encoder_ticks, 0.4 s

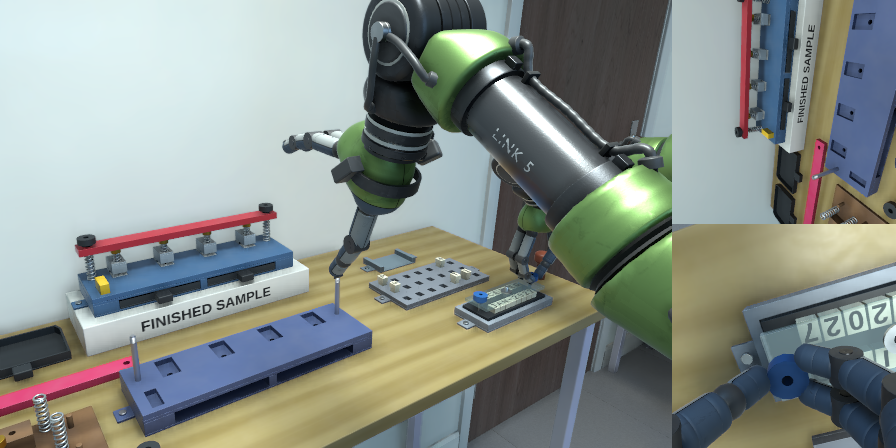R joints 0 21 61 -39 -90 -77, 571 -291 56, 1 1 -100, 19 98 1, 13, tips 0 -16 144, 12 14 145, -12 15 146. L joints 0 -9 130 0 -105 0, 519 221 290, 83 0 -55, -55 0 -83, 126, tips 0 75 145, 12 -74 147, -12 -74 147. Torso joints 842. Base. Camera 42 534 471, 77 -54 -34, -57 -82 2
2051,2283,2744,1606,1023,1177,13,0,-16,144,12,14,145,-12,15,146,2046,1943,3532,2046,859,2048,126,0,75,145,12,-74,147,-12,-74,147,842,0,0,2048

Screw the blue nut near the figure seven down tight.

2104,2431,2502,1866,794,1770,0,0,-4,139,12,5,142,-12,7,143,2046,1943,3532,2046,859,2049,126,0,75,145,12,-74,147,-12,-74,147,842,0,0,2048
